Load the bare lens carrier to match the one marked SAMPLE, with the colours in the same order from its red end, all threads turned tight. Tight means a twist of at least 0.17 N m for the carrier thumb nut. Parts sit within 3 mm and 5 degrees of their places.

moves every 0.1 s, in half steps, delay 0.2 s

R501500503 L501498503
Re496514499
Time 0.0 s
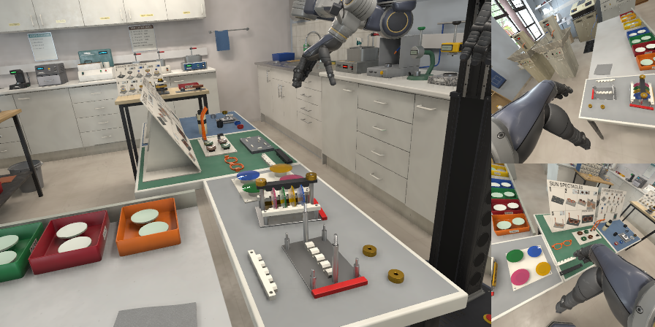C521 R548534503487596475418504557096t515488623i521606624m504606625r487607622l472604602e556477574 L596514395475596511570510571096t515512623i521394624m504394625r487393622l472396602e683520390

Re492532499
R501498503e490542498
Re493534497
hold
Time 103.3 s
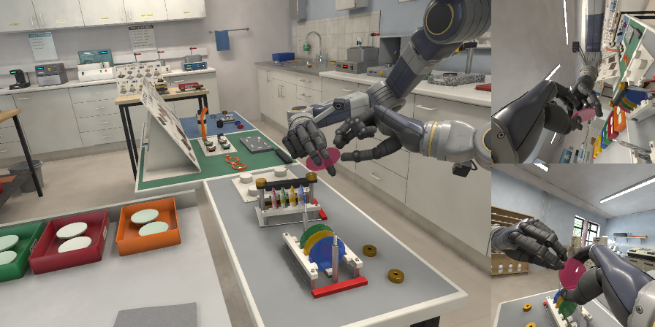C521 R535559402523554419456432441051t516511624i524581626m506573625r490543556l478542551e599550495 L543553402411542518512560421017t514469624i524437626m506436625r490460566l479461559e640569316

hold
hold
Lt501496500i500506500m500505500
hold
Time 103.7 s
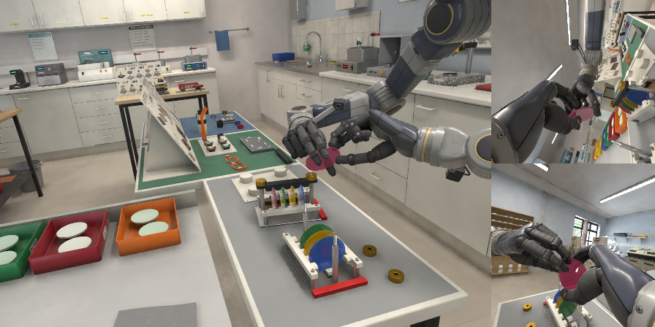C521 R535559402523554419457432441051t516511624i524581626m506573625r490543556l478542551e599550495 L542554402411541518512561422017t514469624i524437626m506436625r490460566l479461559e640569316

Lt500496500i499507499m500506499
Lt500496500i499507499m500506499
Lt500496500i500506500m500505500
Lt500496500i500505500m500504500
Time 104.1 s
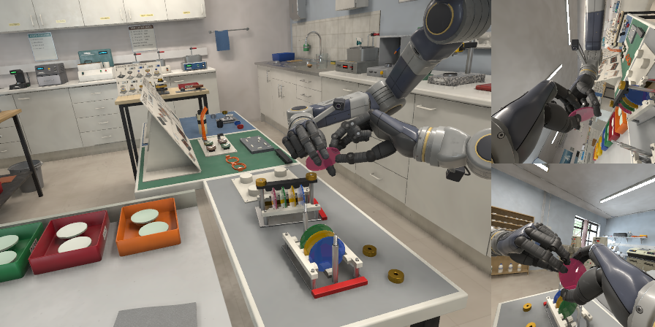C521 R535559402523554419456432441051t516511624i524581626m506573625r490543556l478542551e599550495 L542554402411541518512561422007t515465624i524444625m506442625r490460566l479461559e640569316

Lt500496500i500499500m500504500
Lt500497499i499503499m500501499
Lt501492497i499505498m499503498r500500498l500500499
Lt501488495i498509497m499505497r500500497l501500497
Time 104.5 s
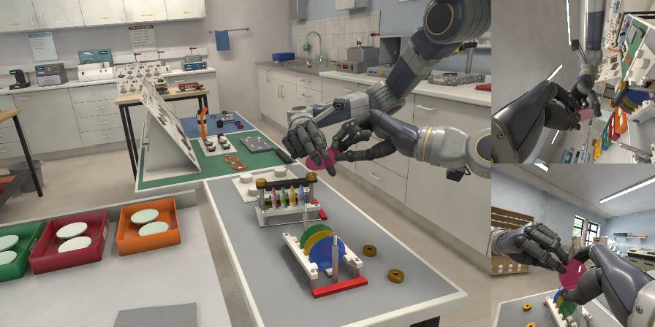C521 R535559402523554419456432441051t516511624i524581626m506573625r490543556l478542551e599550495 L542554403411541518512561422001t515463625i524447626m507446625r490460566l479461559e640569316

Lt501487495m499506497
Lm500506497r500500497l501499497
Li498508497m500506497r500500497
Ll500500498
Lr500500497l500500498
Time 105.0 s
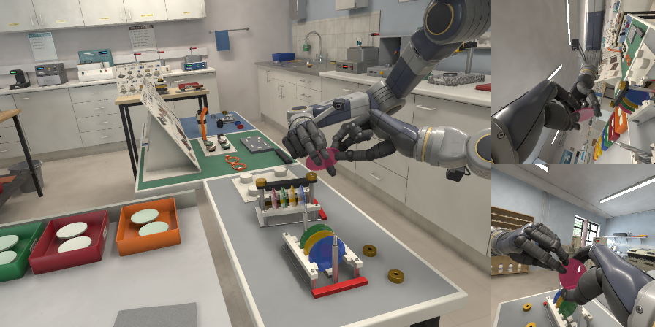C521 R535559402523554419457432441051t516511624i524581626m506573625r490543556l478542551e599550495 L542554403411541518512561422000t515461624i524448626m506447625r490460561l479460555e640569316

Rt500509500i499497500m500495499
Rt500503500i500499500m500498500 Lr500499497l500499498
Rt500499500i500501500m500501500
Rt500498500i500502500m500502500
Rt500497500i500503500m500503500 Lr500499499l500499498
Rt500497500i500504500m500504500
Rt500489500i500511500m500518500r500498504l500499504
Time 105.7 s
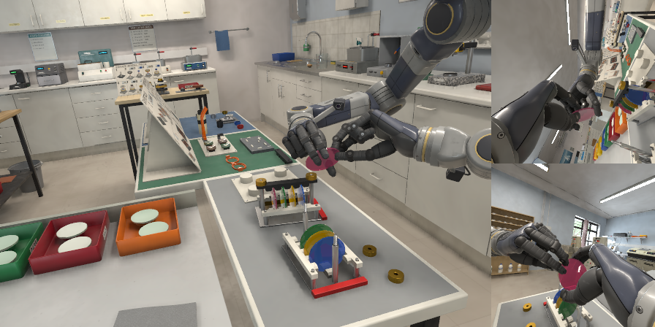C521 R535559402523554419456432441056t515509624i524583626m506575625r490543556l478542551e599550495 L542554402411541518512561422000t515461624i524448626m506447625r490459557l478459552e640569316

Ri500510500m500518500l500499503 Lr500499499
Rt500494500m500513500r500498507l501498506 L503498499
Rr500499504l500499503
Rr500500504l500500503
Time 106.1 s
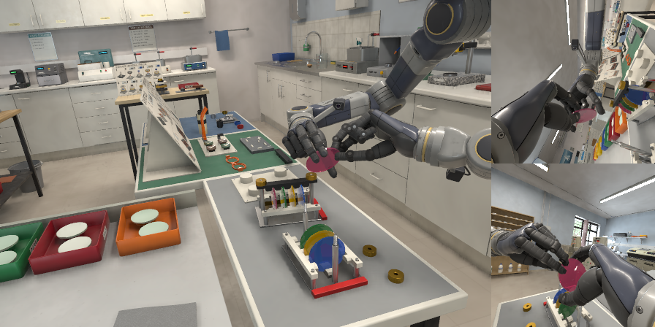C521 R535559402523554419456432441079t515499624i524593626m506592625r490541559l478541554e599550495 L542554402411541518512561422000t515461624i524448626m506447625r490458556l478459551e640569316

Rt500501500r500500502l500500502
Rr500500502
Rr500500502
Rl501500501
R503496503t500504500i499497500m500496500r500499501e497490507 L504502495
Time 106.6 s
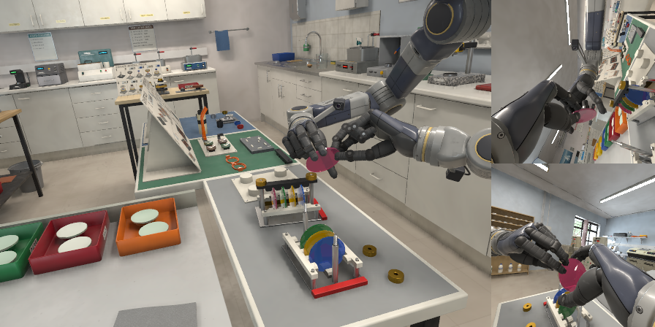C521 R535559402523554419457432441080t515499624i524594626m506594625r490541565l478539558e599550495 L542554402411541518512561422000t515461624i524448626m506447625r490458556l478458551e640569316

R498486527503502499500t500512500i499489500m500488500 L506512479496500499500
R493478553507506498500t500512500m500488500 L506524462488500498500
R494486579514512497500t500511500i500490500m500501500 L497528463477498493500
R496504595521518495500t500510500i500489500e545460540 L483526470469498491500
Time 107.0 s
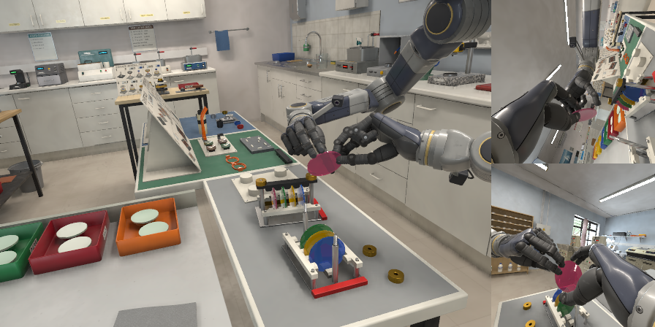C521 R533557408522556420455433441061t515509624i523585626m506584626r490540566l479540559e600546499 L542557398411542517512558419000t515461624i524449626m506447625r490458556l478458551e640567311

R498516602524522494500t499500500i500501500m500497500e549456540 L474524484466498489500e427478468
R498520602524522494500t500503500i500500499m500489499r500500499l500500499e550458532 L467526490466496489500e422480486
R498520602526522495500t500503500i500495500m500493500r500501500l500500501e546460526 L470530495465496491500
R499522600526522495500t500504500i500495500m500495500e541460522 L475534499467496492500
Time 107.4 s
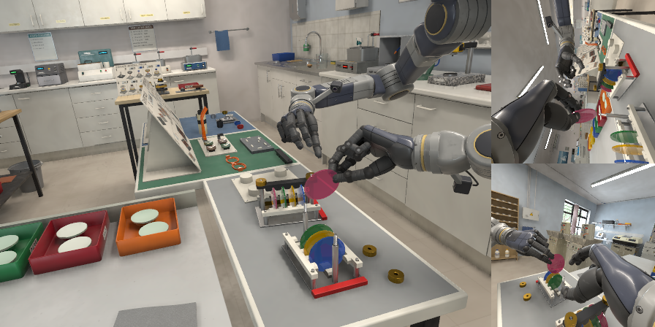C521 R532560431512568428442446439053t515514625i523581626m506583625r490540566l479540559e612537507 L536563393415552503518535408000t515461624i524449626m506447625r490458556l478458551e625561303

R499522598524522494500t500503500i500495500m500495500r500500501e536462518 L487546500475498493500
R499522598526522495500t500503500i500498500e531464514 L496558499482498496500
R497522597526522495500t500499500i500499500m500499500e521434525 L503558499t503487495r499499500
R497524599526522495500t500505499i500497499m500498499r500500499l500500499e508398535 L504550500498500499500
